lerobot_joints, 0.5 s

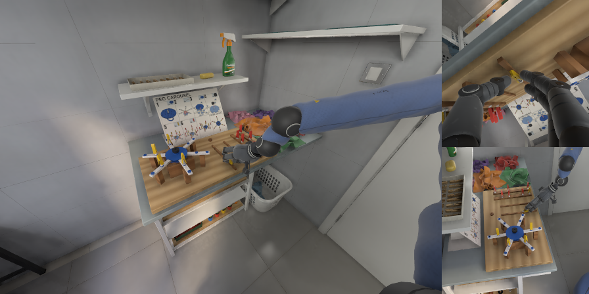R joints 118 55 -117 141 -51 -32 93, 673 -165 57, 64 28 -71, 9 90 43, 21, tips 0 -20 177, 15 18 178, -15 30 178. Torso joints 483. Base. Head -10 35. Camera 142 -21 516, 81 -14 -58, -17 -99 0
{"j1.pos": 117.8, "j2.pos": 54.7, "j3.pos": -117.3, "j4.pos": 141.2, "j5.pos": -51.5, "j6.pos": -31.7, "j7.pos": 92.7, "grip.pos": 14, "thumb_x.pos": 0.0, "thumb_y.pos": -19.9, "thumb_z.pos": 176.7, "index_x.pos": 15.2, "index_y.pos": 17.8, "index_z.pos": 178.1, "middle_x.pos": -15.2, "middle_y.pos": 30.1, "middle_z.pos": 178.3, "t1.pos": 482.7, "forward.pos": 0.0, "left.pos": 0.0, "turn_left.pos": 0.0, "pan.pos": -9.8, "tilt.pos": 34.9}

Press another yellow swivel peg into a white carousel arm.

{"j1.pos": 117.2, "j2.pos": 54.8, "j3.pos": -118.5, "j4.pos": 141.0, "j5.pos": -49.8, "j6.pos": -32.6, "j7.pos": 91.5, "grip.pos": 14, "thumb_x.pos": 0.0, "thumb_y.pos": -19.8, "thumb_z.pos": 176.7, "index_x.pos": 15.2, "index_y.pos": 16.9, "index_z.pos": 177.6, "middle_x.pos": -15.2, "middle_y.pos": 30.0, "middle_z.pos": 178.2, "t1.pos": 482.9, "forward.pos": -0.1, "left.pos": 0.0, "turn_left.pos": 0.0, "pan.pos": -9.7, "tilt.pos": 35.0}
